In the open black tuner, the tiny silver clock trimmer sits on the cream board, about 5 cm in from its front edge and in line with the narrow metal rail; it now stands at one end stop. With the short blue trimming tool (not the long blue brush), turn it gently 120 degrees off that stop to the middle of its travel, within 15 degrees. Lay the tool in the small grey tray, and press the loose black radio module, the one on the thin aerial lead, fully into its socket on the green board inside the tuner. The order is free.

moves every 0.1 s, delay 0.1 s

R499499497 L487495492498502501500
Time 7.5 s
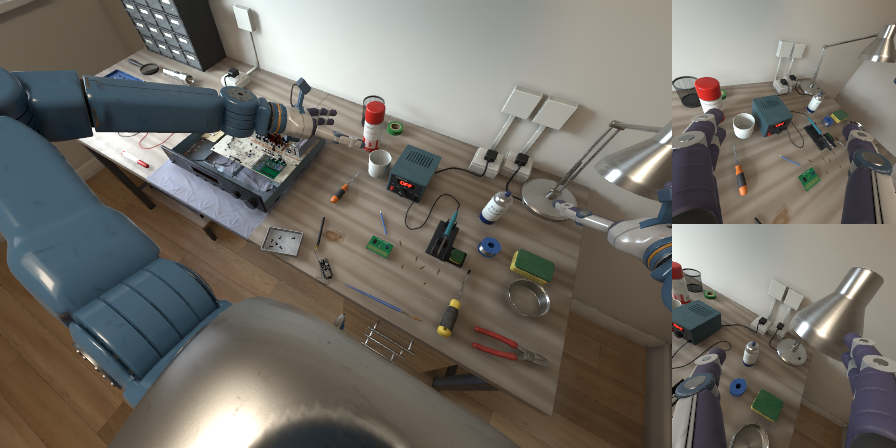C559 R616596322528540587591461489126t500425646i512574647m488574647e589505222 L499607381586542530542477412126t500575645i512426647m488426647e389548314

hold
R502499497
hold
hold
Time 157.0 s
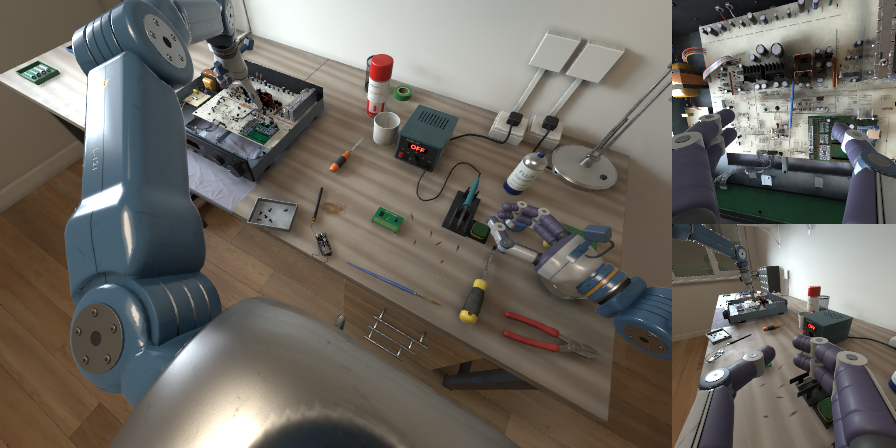C559 R570604318445517581583500556019t500482645i512517647m488518647e599519235 L427620435491596528576524440106t500563646i512439647m488439647e430543337

Lt500494500i500511500m500512500
Lt500494500i500512500m500511500
Lt500493500i500504500m500505500
Lt500492500i500505500m500504500
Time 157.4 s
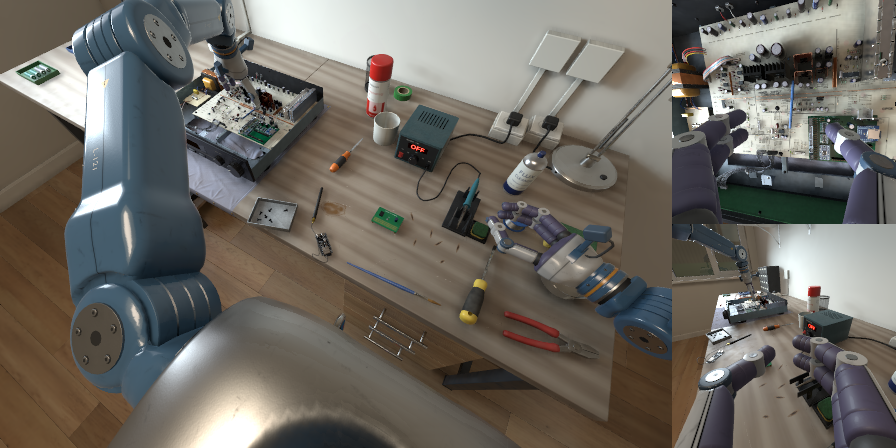C559 R570604318445517581583500556019t500482645i512517647m488518647e599519235 L427620435491596528576524440085t500555646i512453647m488453647e430543337

Lt500491500
Lt500497500i500507500m500507500
Li500501500m500501500
Lt500501500i500501500m500501500
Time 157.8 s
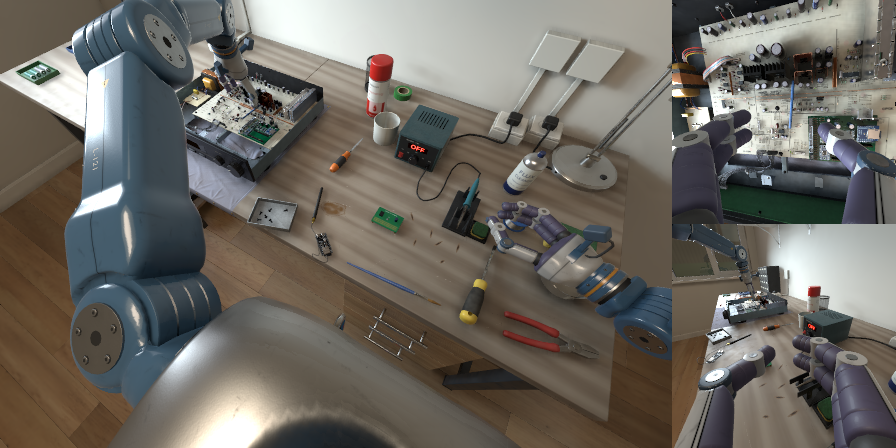C559 R570604318445517581583500556019t500482645i512517647m488518647e599519235 L427620435491596528576524440073t500548646i512457647m488458647e430543337

Lt500488499i500508499m500508499
L497499493t500496500i500505500m500505500
L497500493t500496499
L498501493500499501500t500495499i500504500m500503500
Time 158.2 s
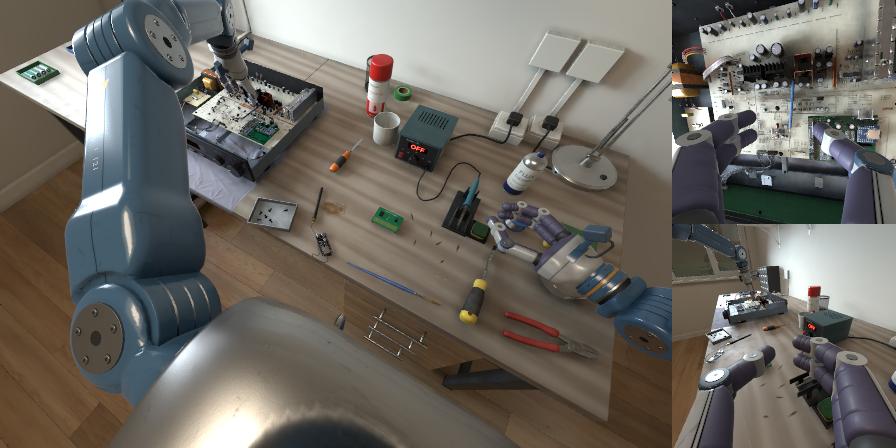C559 R570604318445517581583500556019t500482645i512517647m488518647e599519235 L427620435491596528576524440063t500542646i512462646m488462646e430543337

L498501493t500495500m500503500
L498501493t500495500i500505500m500505500
L497502493t500495500i500505500m500505500
L497503493t500495500i500505500m500505500
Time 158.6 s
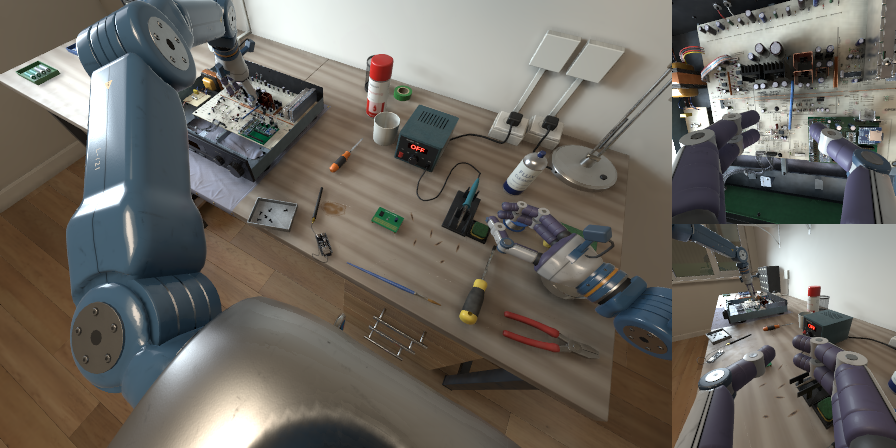C559 R570604318445517581583500556019t500482645i512517647m488518647e599519235 L427621435491596527576525440054t500537645i512466647m488466646e431544337

L497503493t500495500i500505500m500505500
L497502493t500495500i500505500m500505500
L497503492t500495500i500505500m500505500
L497503492t500495500i500505500m500505500
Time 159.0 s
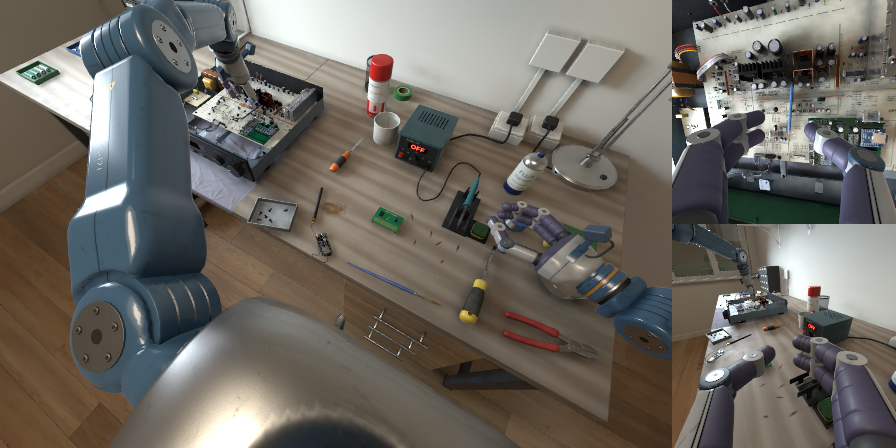C559 R570604318445517581583500556019t500482645i512517647m488518647e599519235 L427623435491596528576525440042t500531645i512472647m488472646e431545337

L497503493t500495500i500505500m500505500
L497503493t500495500i500505500m500505500
L498503493t500495500i500505500m500505500
L497503493t500490500i500505500m500505500
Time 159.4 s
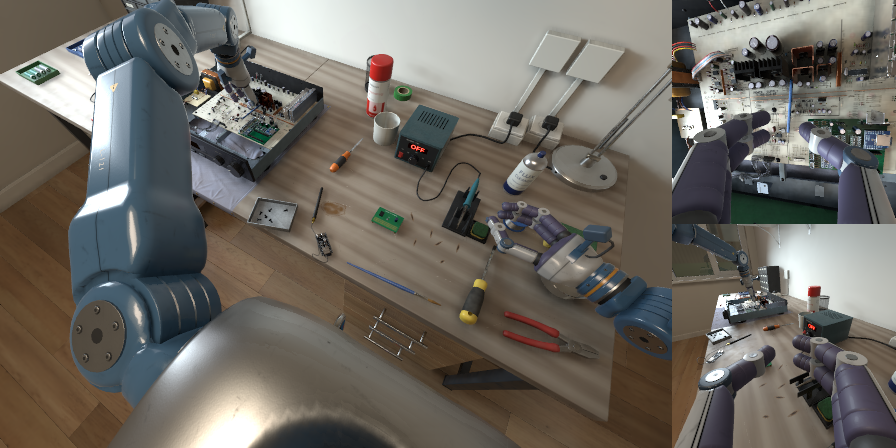C559 R570604318445517581583500556019t500482645i512517647m488518647e599519235 L427626435491596527576524440030t500524645i512478647m488478646e431546338

L497503493t500496500i500505500m500505500
L497504493t500495500i500505500m500505500
L497504493t500497500i500505500m500505500
L497504493t500494498i500504499m500504499
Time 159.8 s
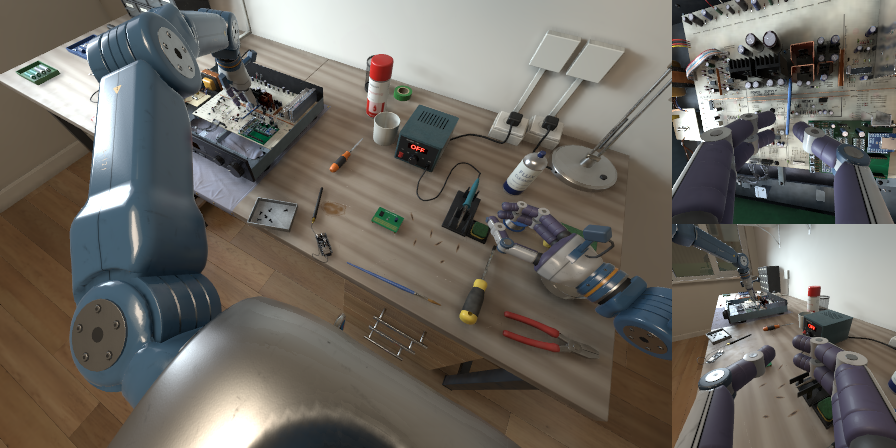C559 R570604318445517581583500556019t500482645i512517647m488518647e599519235 L427628435491596527576525440016t500517645i512484647m488484646e431547338

L498504493t500485494i500510496m500510496
L498503493t500496499i500503499m500503499
L497503493t500493498i500507498m500506498
L497503493t500508503i500496502m500496502
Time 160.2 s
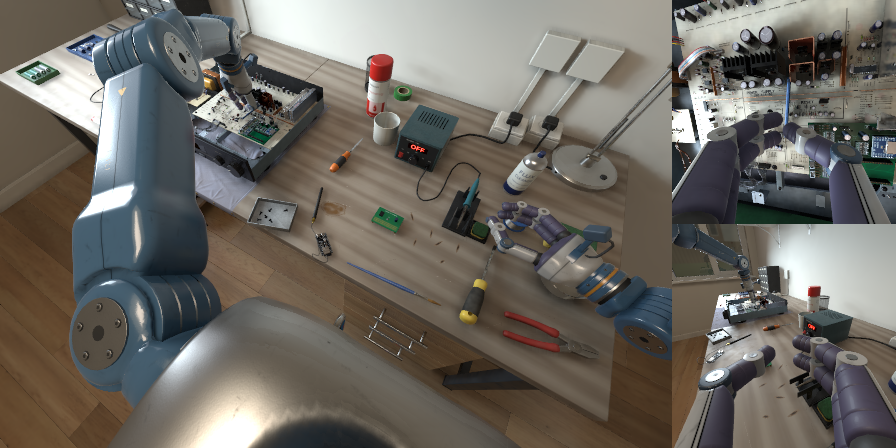C559 R570604318445517581583500556019t500482645i512517647m488518647e599519235 L427630435491596527576524440001t500508642i512490645m488490644e432548338

L497502493t500507503m500496502
L497501492
L497500492
L497500493
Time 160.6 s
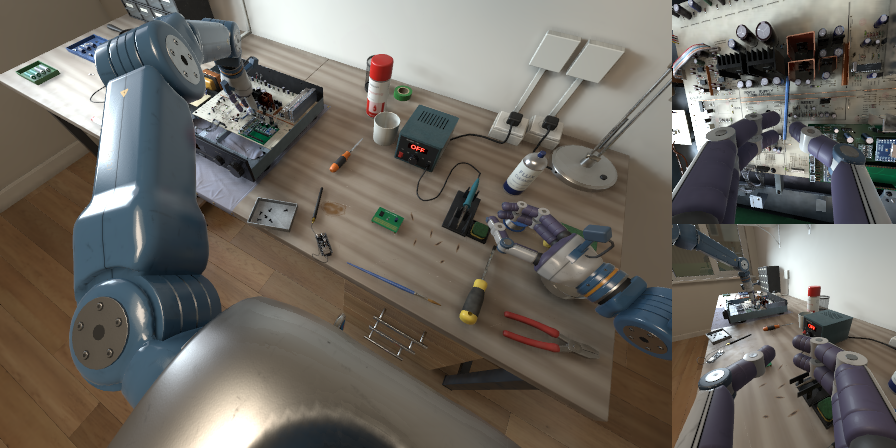C559 R570604318445517581583500556019t500482645i512517647m488518647e599519235 L426632435491596528576524440010t500514645i512487646m488487646e432549339

L498499493
hold
hold
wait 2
L498500493
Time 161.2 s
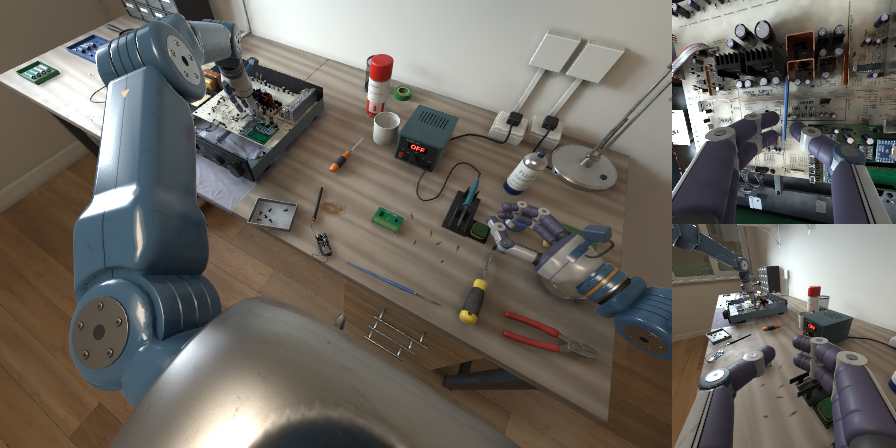C559 R570604318445517581583500556019t500482645i512517647m488518647e599519235 L427632435491596527576524440011t500515645i512487646m488487646e432549339

L498502493
L498503493
L497502494
L497501494
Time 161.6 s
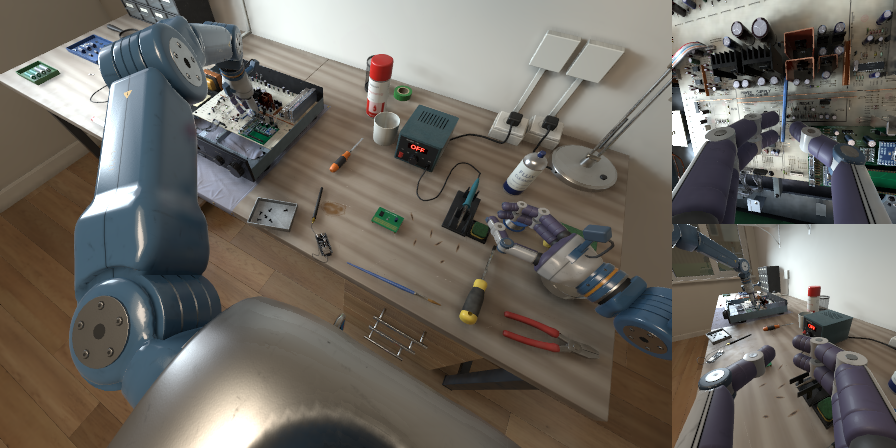C559 R570604318445517581583500556019t500482645i512517647m488518647e599519235 L427634435491596527576524440011t500515645i512487646m488487646e432550339

L497501493
hold
hold
hold
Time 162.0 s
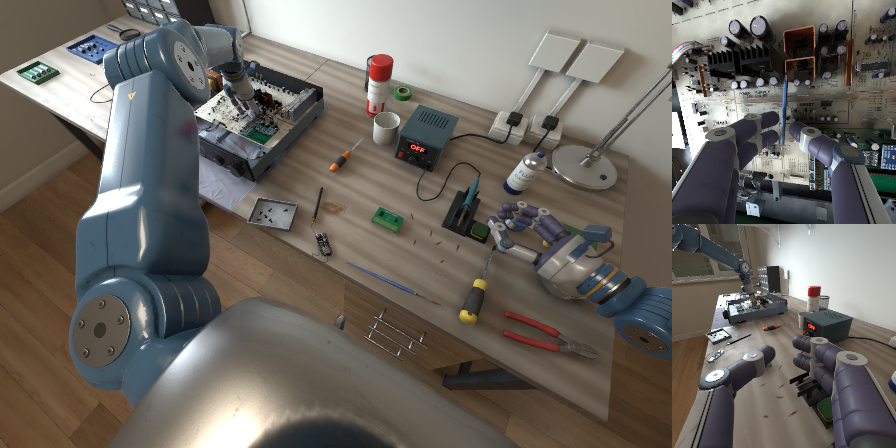C559 R570604318445517581583500556019t500482645i512517647m488518647e599519235 L427635436491596528576524440010t500514645i512487646m488487646e432551340

L497499493
hold
Lt500502501
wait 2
Lt500496500i500504500m500504500
L497500493
Lt500495500i500504500m500504500
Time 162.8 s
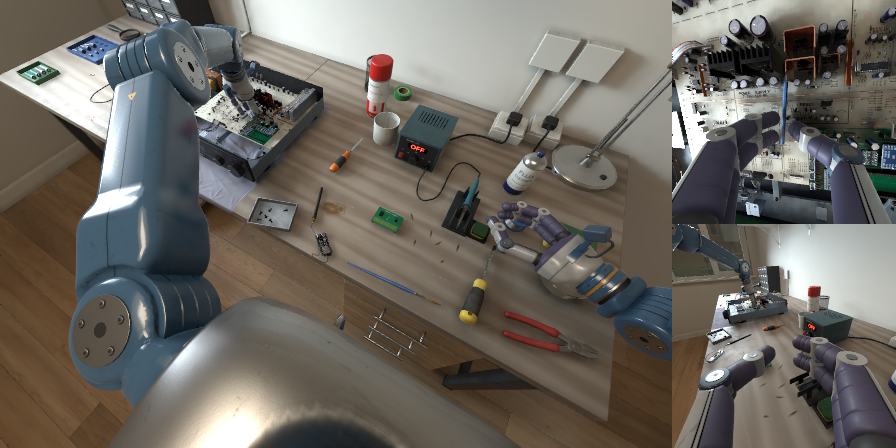C559 R570604318445517581583500556019t500482645i512517647m488518647e599519235 L427635436491596527576524440007t500512645i512488646m488488646e432551340

Lt500496500i500504500m500504500
Lt500496500i500504500m500504500
Li500504500m500504500
Lt500499500i500501500m500501500
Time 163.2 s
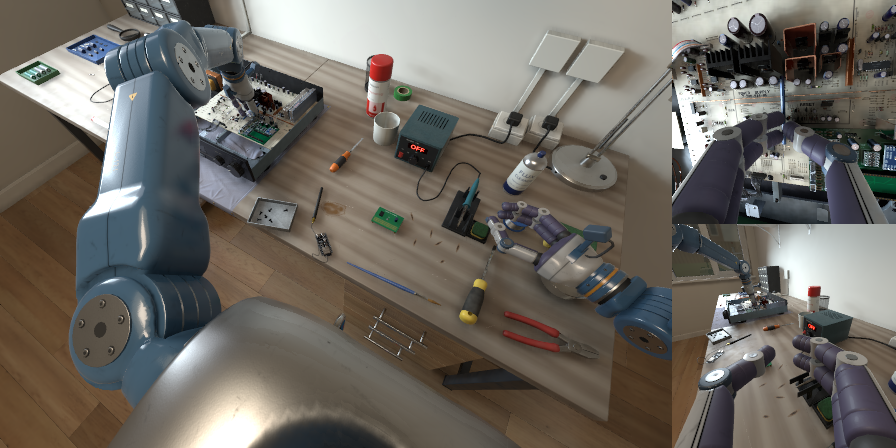C559 R570604318445517581583500556019t500482645i512517647m488518647e599519235 L427635435491596527576524440000t500507645i512493646m488493646e432552340

Lt500497499i500503499m500503499
Lt500496498m500503498
Lt500496498i500504498m500504498
hold
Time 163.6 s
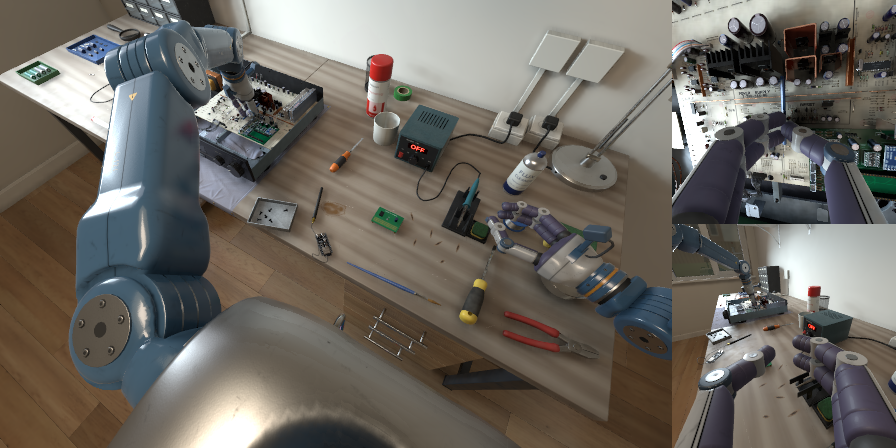C559 R570604318445517581583500556019t500482645i512517647m488518647e599519235 L427635436491596527576524440000t500505644i512494646m488494646e432552340

hold
Lt500497499
hold
L497499492
L496499491500498500500
L495499490
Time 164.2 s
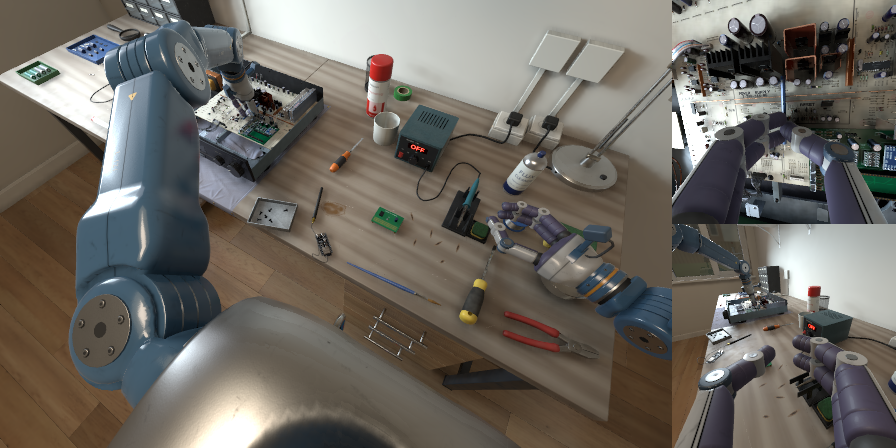C559 R570604318445517581583500556019t500482645i512517647m488518647e599519235 L427635435491596528577524441000t500504644i512495646m488495646e432551339

L495499490500497501500
L495499490501496501500
L495498489500496500500
L495498489500495500500
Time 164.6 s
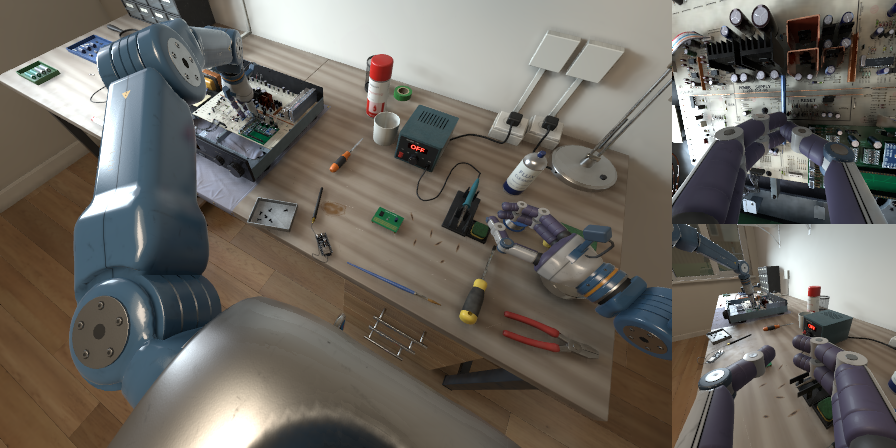C559 R570604318445517581583500556019t500482645i512517647m488518647e599519235 L426635434490596528578525443000t500504644i512495646m488495646e431550339

L495499491500495501500
hold
L497498493
hold
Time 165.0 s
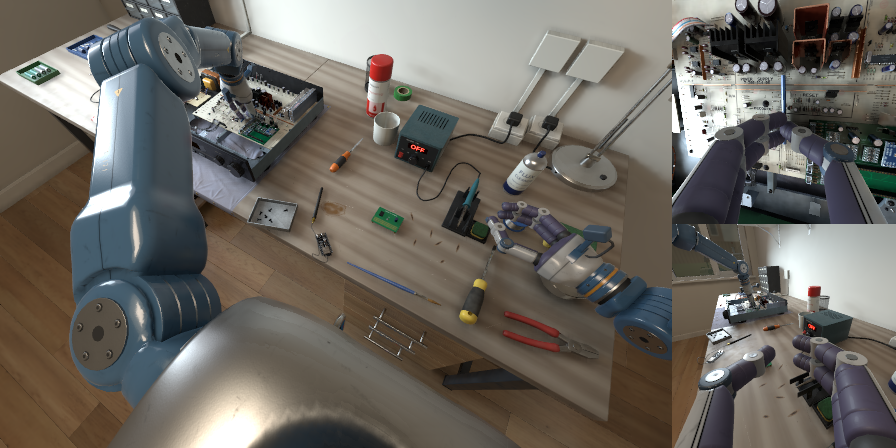C559 R570604318445517581583500556019t500482645i512517647m488518647e599519235 L425635433488596527581525447000t500504644i512495646m488495646e430549338

hold
hold
L498499494500495500500
L499499493500491500500
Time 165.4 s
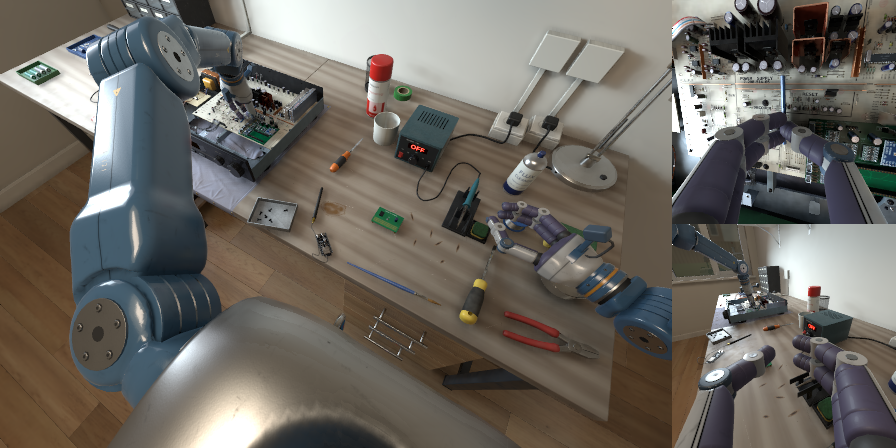C559 R570604318445517581583500556019t500482645i512517647m488518647e599519235 L425635433488596527581525447000t500504644i512495646m488495646e430548338

L500499493500488500500
L500499492500486501500
L500499492500485501500
L499499493500485501500
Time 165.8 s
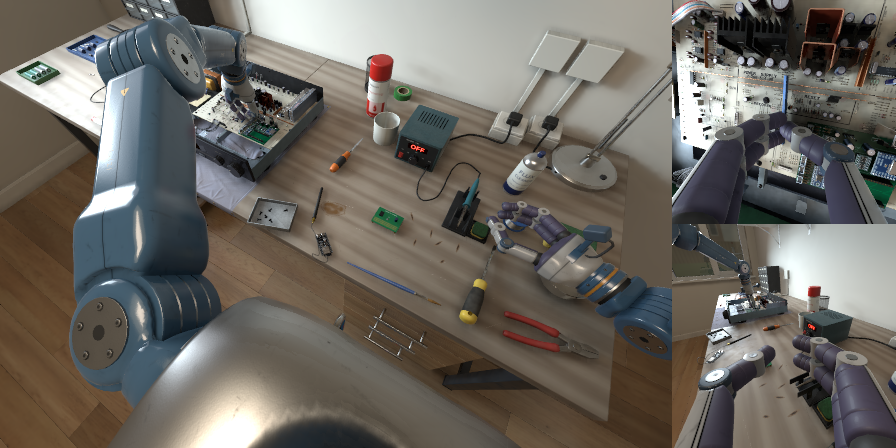C559 R570604318445517581583500556019t500482645i512517647m488518647e599519235 L426635432484596525588525460000t500504644i512495646m488494646e432549339

L500499493500485500500t500497499
L501499493500485500500i500503499m500504499
L500499493500487500500
L500499492500490500500
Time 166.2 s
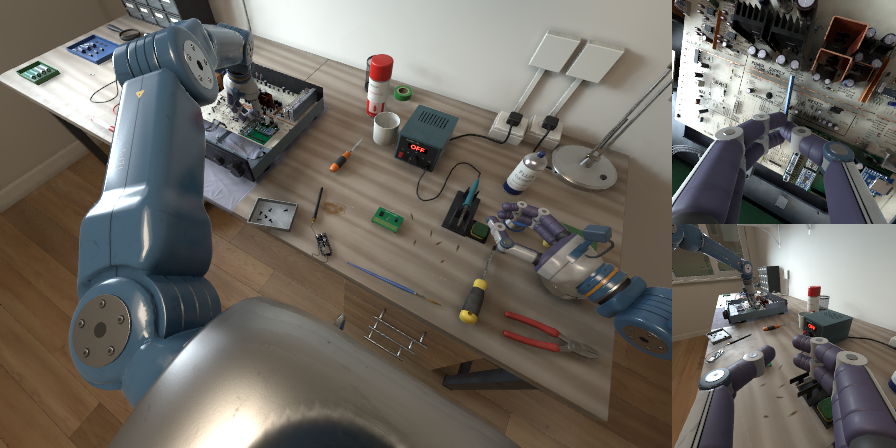C559 R570604318445517581583500556019t500482645i512517647m488518647e599519235 L426635432479596521595525479000t500504644i512495646m488494646e436551340

L499499492500494500500
hold
hold
hold
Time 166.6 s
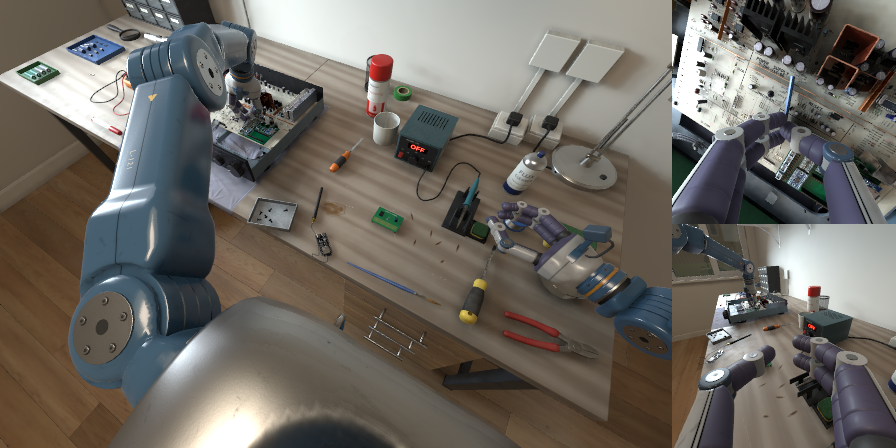C559 R570604318445517581583500556019t500482645i512517647m488518647e599519235 L427635432478596519596525488000t500504644i512495646m488495646e438553341

hold
L498497492
L498494492
L497490492500499501500
L497487492t500497498
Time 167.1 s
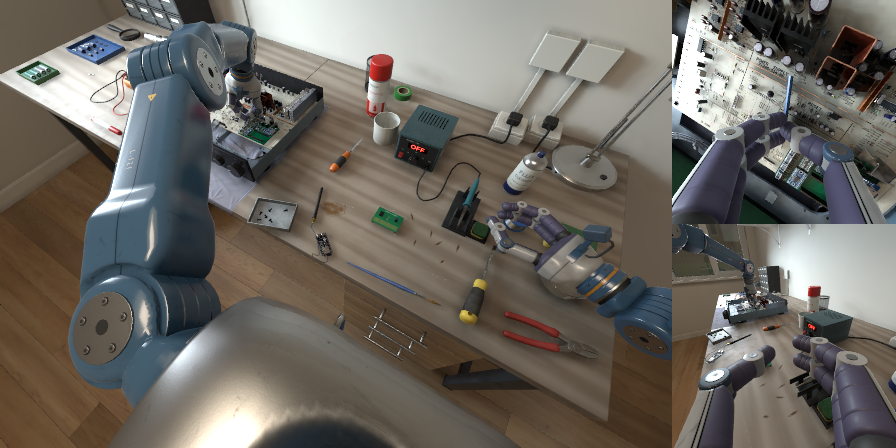C559 R570604318445517581583500556019t500482645i512517647m488518647e599519235 L427635432478596519596525488000t500504644i512495646m488495646e438553341

L498482492501499500500t500500499i500500499m500500499
L497479492502499499500t500505500i500496500m500496500
L496478494504499496500t500514501i500488501m500487501
L495480495505500493500t500509501i500492501m500492501
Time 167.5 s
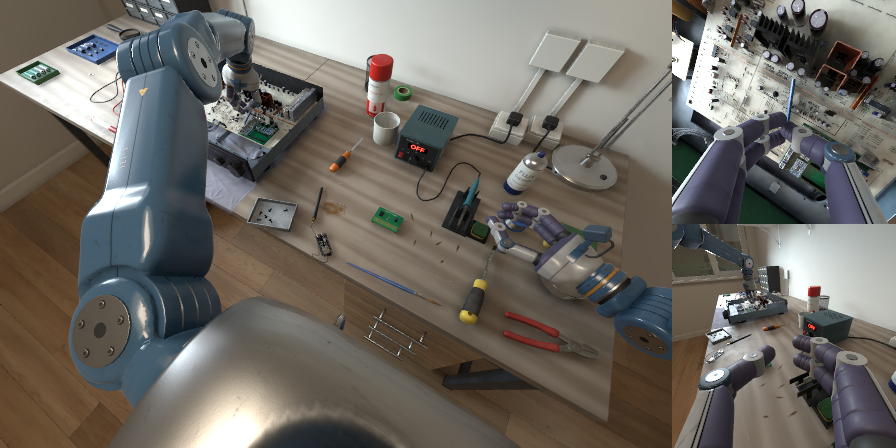C559 R570604318445517581583500556019t500482645i512517647m488518647e599519235 L427628432478596519596525489000t500505644i512494645m488495645e437549339

L495484497505500492500t500512501i500489501m500489501
L495488497505499493500t500506501
L497492497503499495500t500506500i500494500m500493500
L497494496502499497500t500503500m500496500
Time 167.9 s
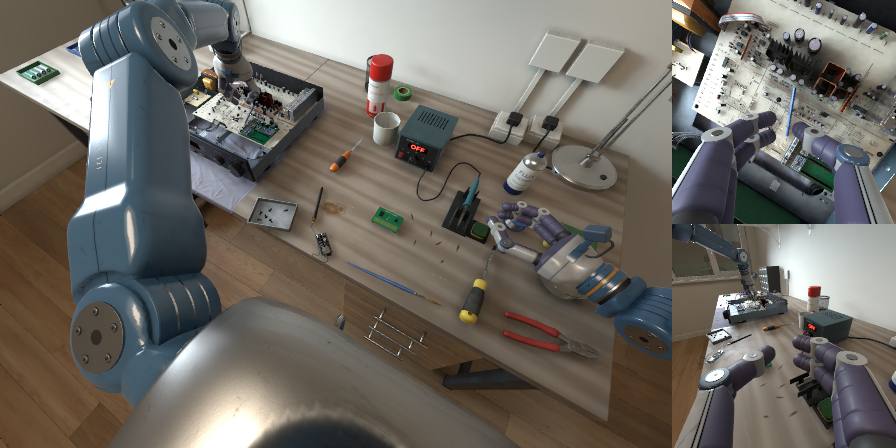C559 R570604318445517581583500556019t500482645i512517647m488518647e599519235 L427622434488596526598515490020t500519645i512482647m488482647e431543337

Li500498500m500498500
hold
hold
L497498493
R500498498e495508513 Le516521508
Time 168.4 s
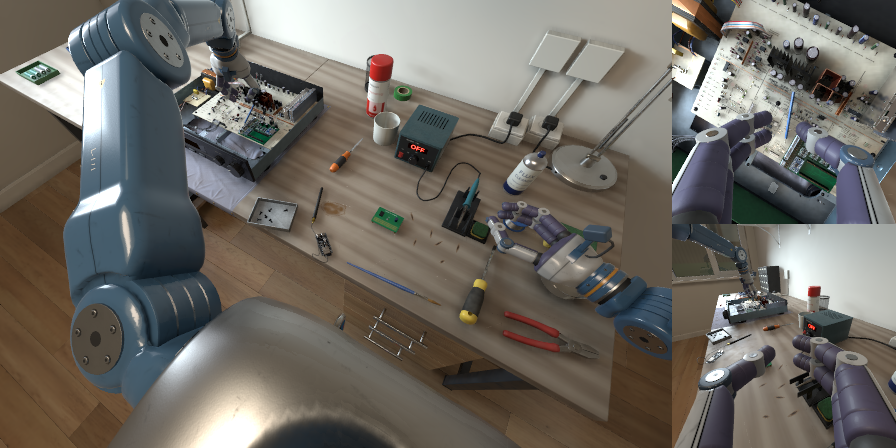C559 R570604318445517581583500556019t500482645i512517647m488518647e599519235 L427621435491596528599512491026t500522645i512479646m488479647e430543336

Re494509509 Le515524508
Re494511506 Le515527507
Re493512505 L498497493e516528507
Re493513504 Le516530507
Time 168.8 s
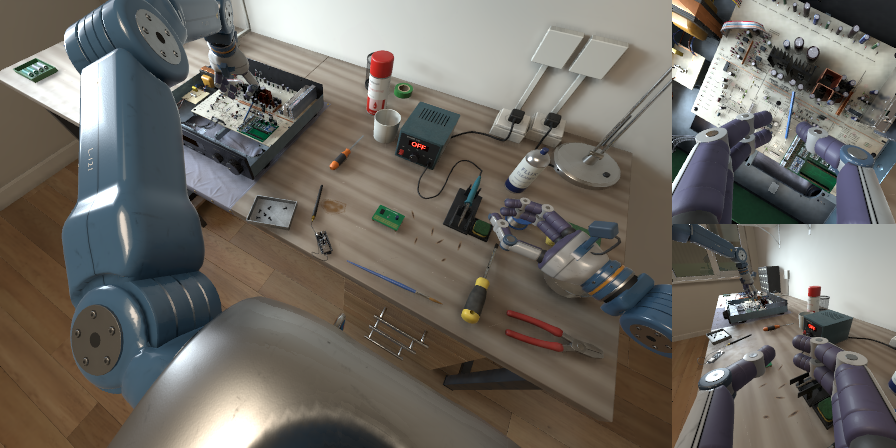C559 R570601318445517581583500556019t500482645i512517647m488518647e598517232 L426618435491596528599512491026t500522645i512479646m488479647e429542336

Re492514504 Le516531508
R501499498e492514505 L497499493e516531508
Re493513507 Le516530509
Re494512510 L498499493e517528509
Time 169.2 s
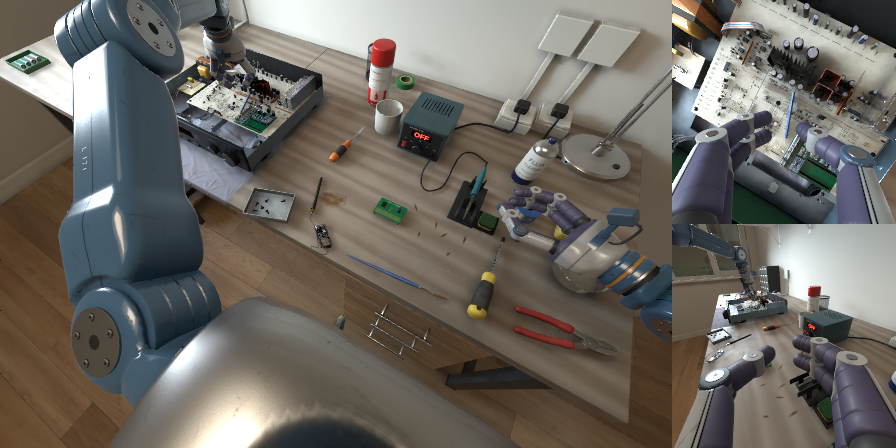C559 R570593318445517581583500556019t500482645i512517647m488518647e596512227 L427610435491596528599512491026t500522645i512479646m488479647e429539335

R500500498 L498500493e516525510
L498500493
hold
hold
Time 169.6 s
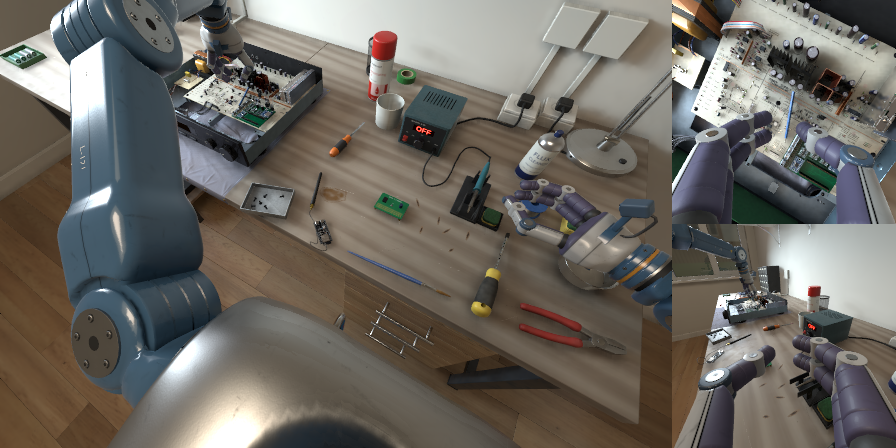C559 R570589318445517581583500556019t500482645i512517647m488518647e595510224 L427606435491596528599512491026t500522645i512479646m488479647e430538335

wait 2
Lt500507502i500493502m500493502
Lt500523505i500477504m500477504
Lt500540503i500461503m500464503
Lt500544498i500461499m500456498
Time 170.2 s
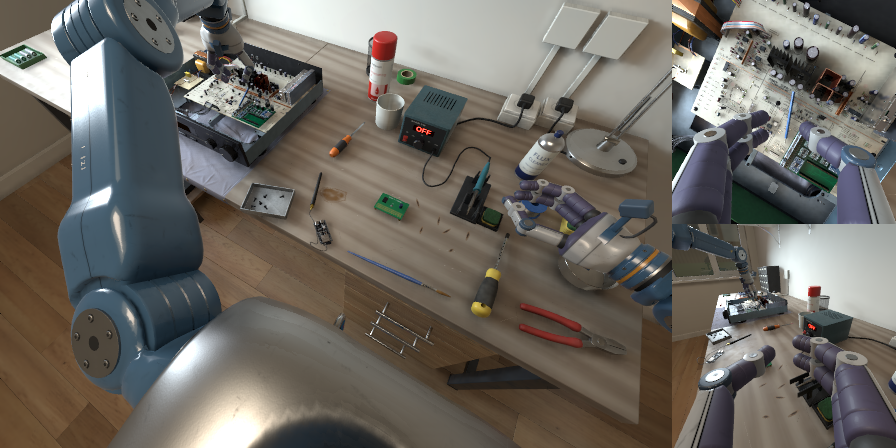C559 R570589318445517581583500556019t500482645i512517647m488518647e595510224 L427606435491596528599512491042t500530648i512471649m488471649e430538335

Li500468496m500468496
Lt500516496i500482496m500482496
hold
hold
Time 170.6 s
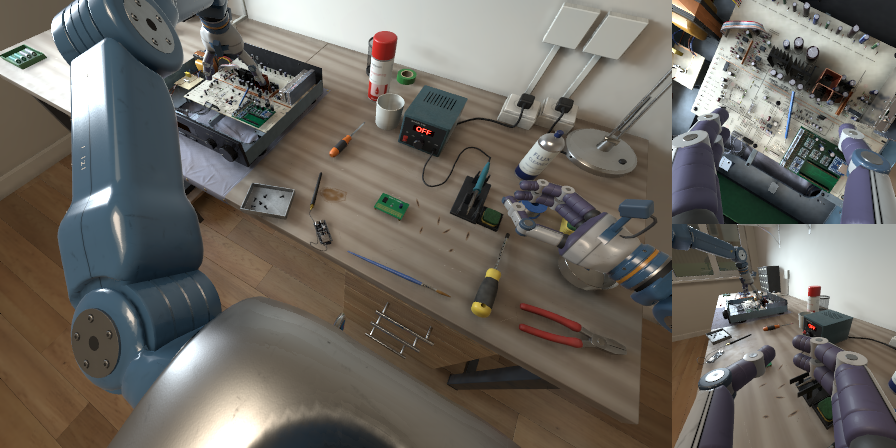C559 R570589318445517581583500556019t500482645i512517647m488518647e595510224 L427606435491596528599512491126t500573647i512429648m488428648e430538335

Lt500497499i500504499m500504499
Lt500488500i500511500m500511500
Li500511500m500511500
Lt500490500i500511500m500511500
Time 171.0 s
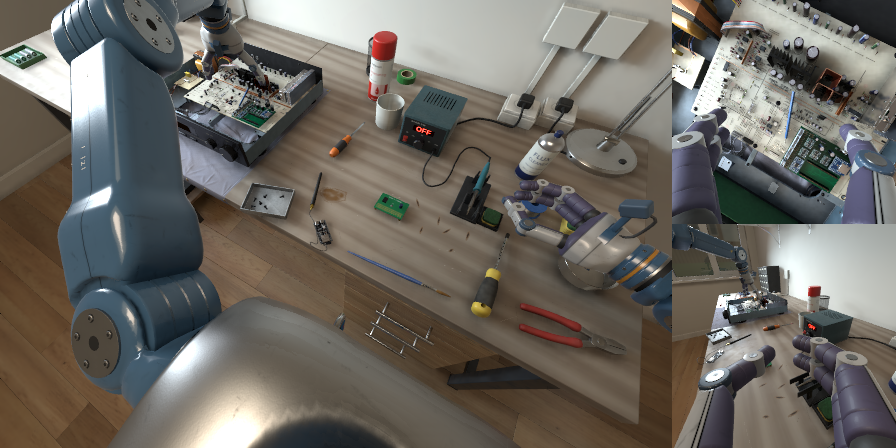C559 R570589318445517581583500556019t500482645i512517647m488518647e595510224 L427606435491596528599512491115t500567646i512435647m488435647e430538335

Lt500493499i500510499m500510499
Lt500494499i500510499m500510499
Lt500495500i500511500m500511500
Lt500493500i500505500m500505500
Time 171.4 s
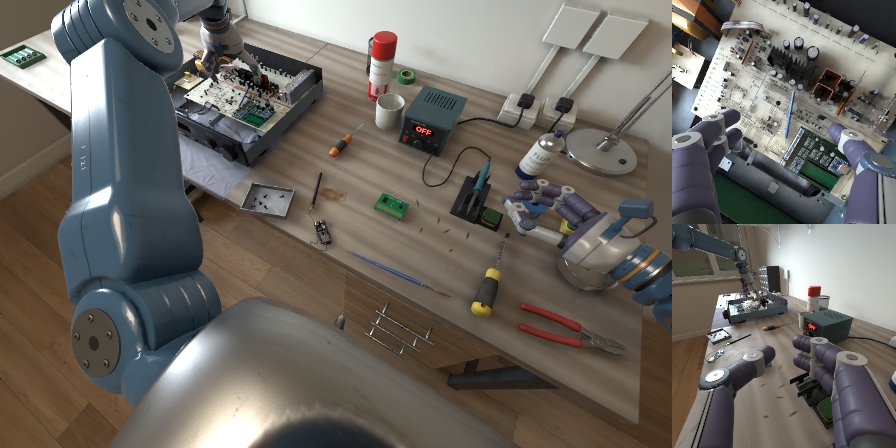C559 R570589318445517581583500556019t500482645i512517647m488518647e595510224 L427607435491596528599512491095t500558646i512446646m488446646e430538335

Lt500492500i500506500m500506500
Lt500492500i500505500m500505500
Lt500502500i500502500m500502500
Lt500499500i500505500m500505500
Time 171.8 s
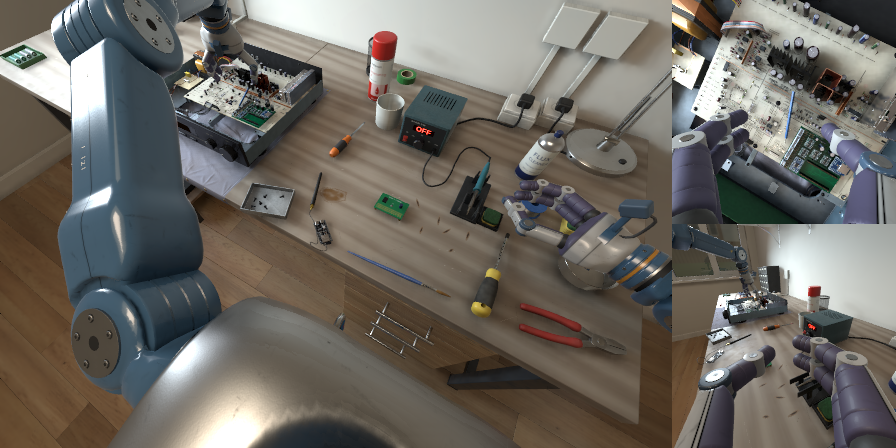C559 R570589318445517581583500556019t500482645i512517647m488518647e595510224 L427607435491596528599512491078t500549646i512454646m488454646e430538335

Lt500497500i500501500m500501500
Lt500495500
Lt500497500i500502499m500502500
L498500493t500497499i500503495m500503495
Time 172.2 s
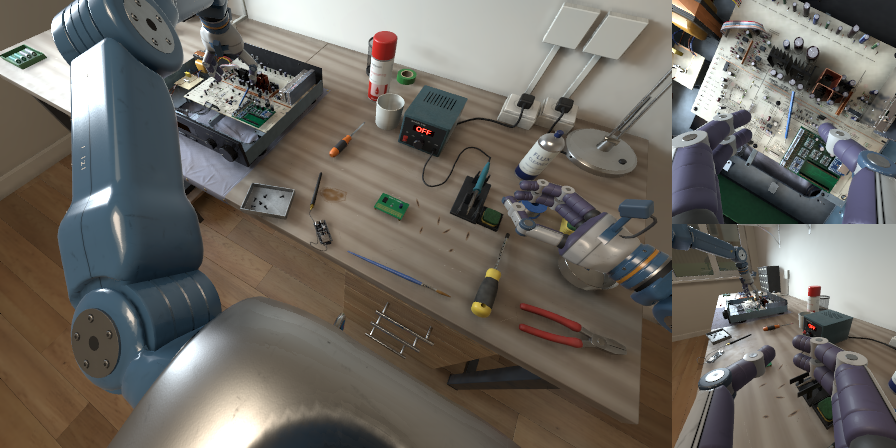C559 R570589318445517581583500556019t500482645i512517647m488518647e595510224 L427607435491596528599512491074t500547646i512456646m488456647e430538335

L498501493t500494495i500505493m500505493
L497502493500499499500t500490490i500504493m500504493
L497503493t500493490i500504493m500504493
L497503493500499499500t500492489i500504493m500504493
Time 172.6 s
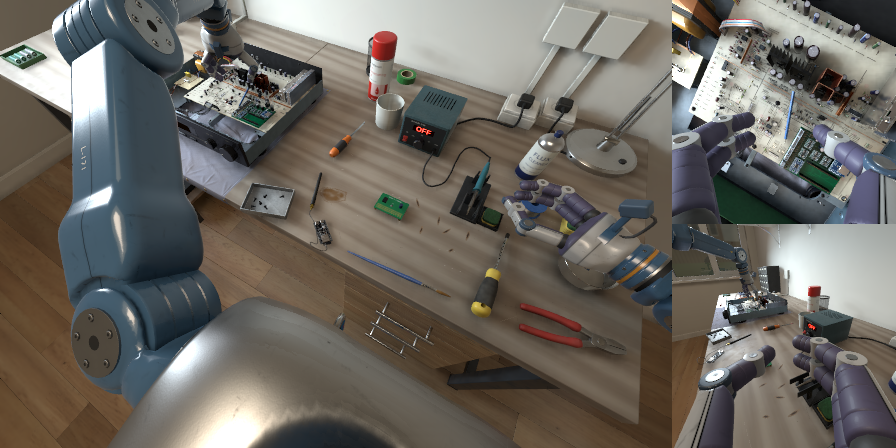C559 R570590318445517581583500556019t500482645i512517647m488518647e595510224 L426607435492596528599511491059t500538639i512463639m488462639e430538335

L498504493t500497494i500504493m500504493
L498504493501499499500t500494495i500504495m500504495
L498504493501499498500t500495498i500505497m500505497
L497503494t500494499i500505499m500505499
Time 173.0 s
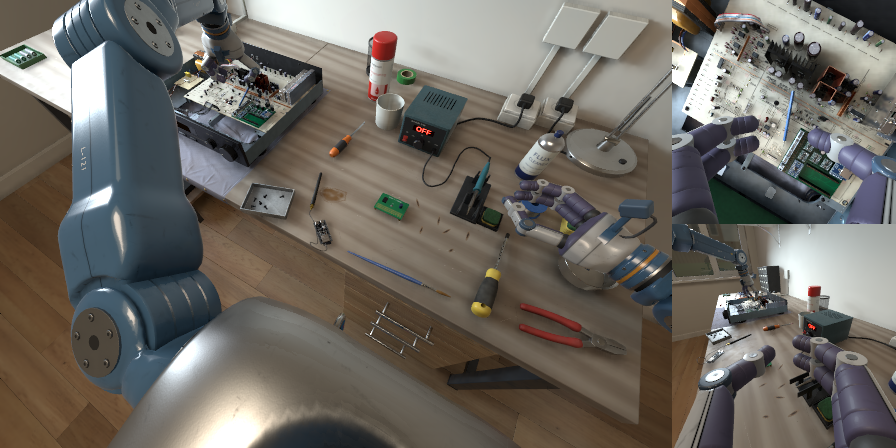C559 R570590318445517581583500556019t500482645i512517647m488518647e595510224 L427610435493596528599510491046t500531630i512468631m488468631e429539335

L497504494500499499500t500495500i500505500m500508500
L498505494500499499500t500495500i500505500m500505500
L498505493500499498500t500493500i500509500m500505500
L498505493t500497500i500505500m500505500
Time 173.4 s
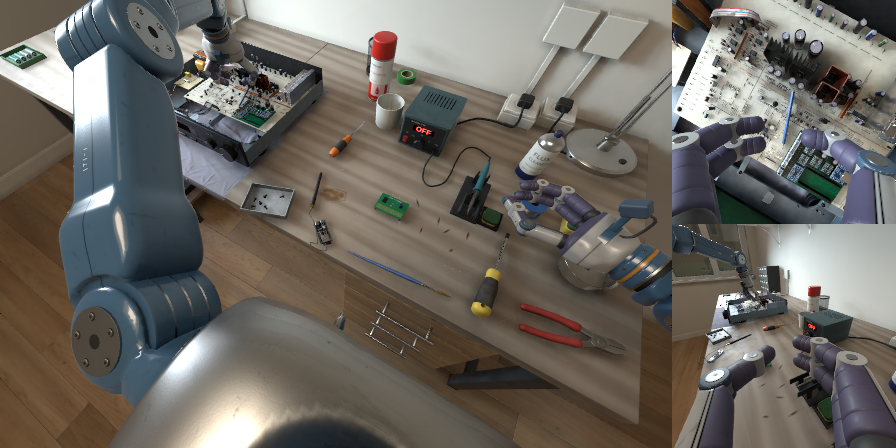C559 R570590318445517581583500556019t500482645i512517647m488518647e595510224 L426612435495596528599507492033t500525629i512474631m488475631e429540335

L497504493501499499500t500494500i500509500m500510500
L498505493501499498500t500492500i500505500m500505500
L497505493i500505500m500506500
L497506493500499499500t500499500i500505500m500505500
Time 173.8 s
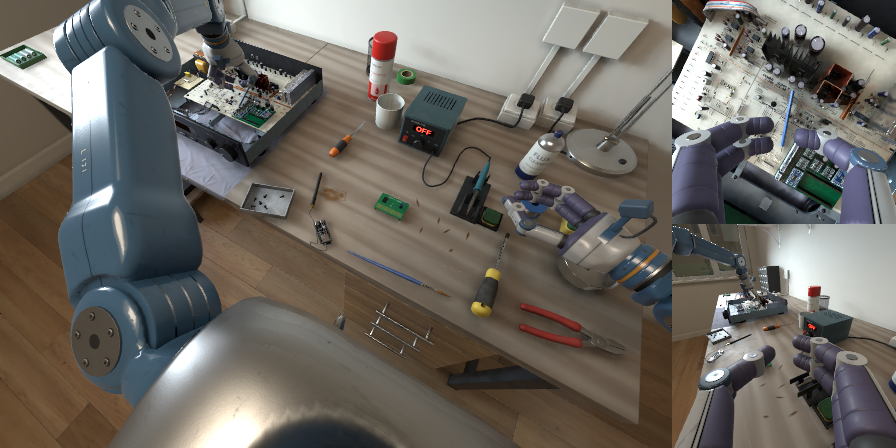C559 R570589318445517581583500556019t500482645i512517647m488518647e595510224 L426615435498596529600505493017t500517630i512483631m488482631e428541336

L498505494500498499500t500499500
L498505494t500503500i500501500m500501500
L498505494t500499499i500502499m500502499
L498505493t500500499i500501500
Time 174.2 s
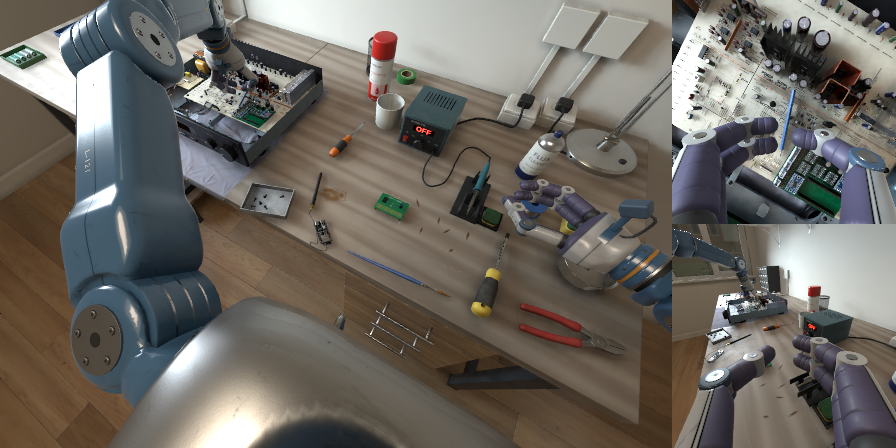C559 R570590318445517581583500556019t500482645i512517647m488518647e595510224 L426618435498596528600504494013t500517630i512486631m488486631e428543336

L498505493t500498499i500502499m500503499
L497505493t500498500i500500501m500499500
L497504494i500501500m500501500
L498502494t500499501i500500501m500499501
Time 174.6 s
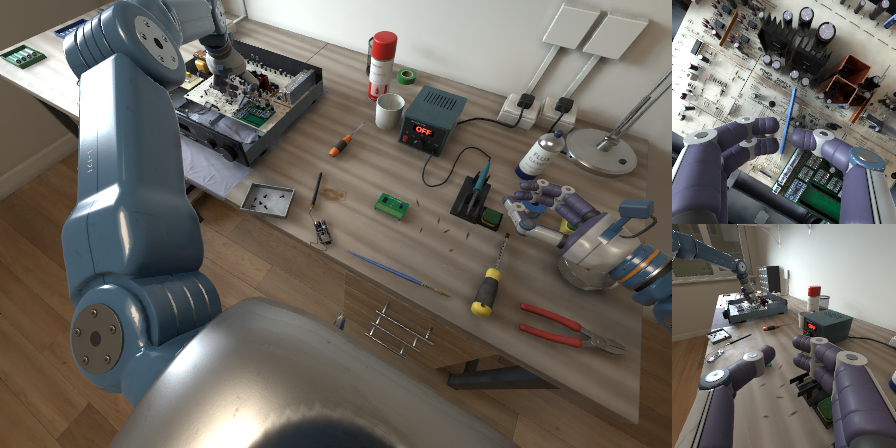C559 R570589318445517581583500556019t500482645i512517647m488518647e595510224 L426621435498596528600503494010t500514629i512487631m488488630e428544337

L498501493m500499500
Lm500499500
hold
hold
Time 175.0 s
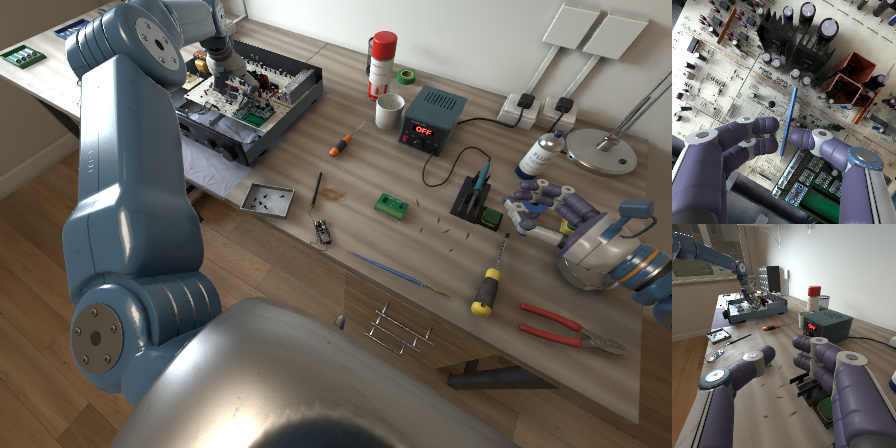C559 R570589318445517581583500556019t500482645i512517647m488518647e595510224 L426621435498596528600503494010t500514630i512487631m488487631e428544337

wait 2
L498500494
L498502493
L499504493
L498504493
L498503493
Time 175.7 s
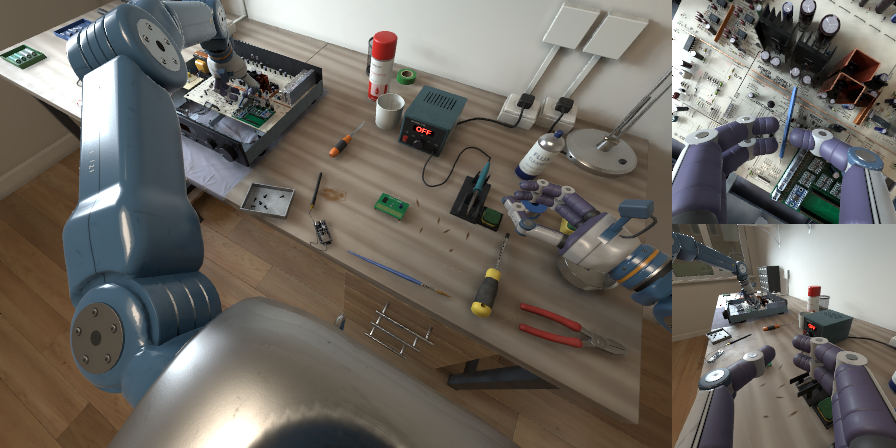C559 R570590318445517581583500556019t500482645i512517647m488518647e595510224 L426623435498596528600503494010t500514630i512487631m488487631e428545337

L498502493
L498502493
L498502493
L498502493
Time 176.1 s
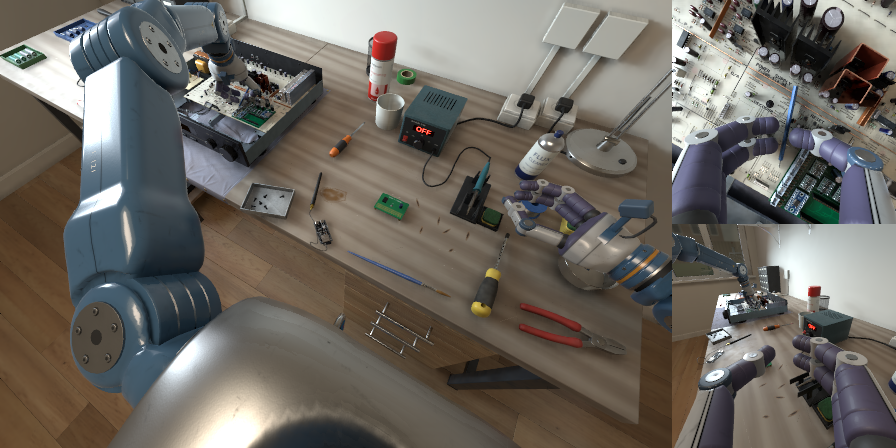C559 R570589318445517581583500556019t500482645i512517647m488518647e595510224 L426624435498596528600503494009t500514629i512487631m488487630e428545337

L498503493
hold
Lt500501501
Lt500502501
Lm500499501
hold
Lm500499502
Lt500502501
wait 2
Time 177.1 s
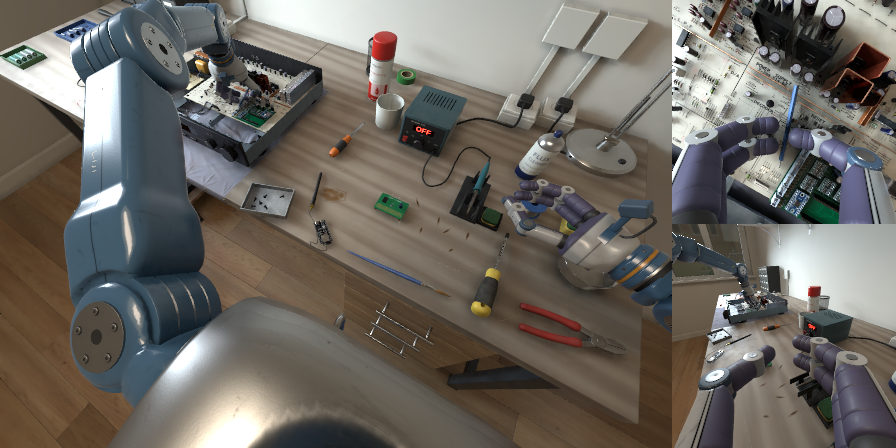C559 R570589318445517581583500556019t500482645i512517647m488518647e595510225 L426624435498596529600503494009t500513629i512487631m488488630e428546337

L498501493t500503501
L498500493t500496501i500506499m500504501
hold
Lt500495500m500505500
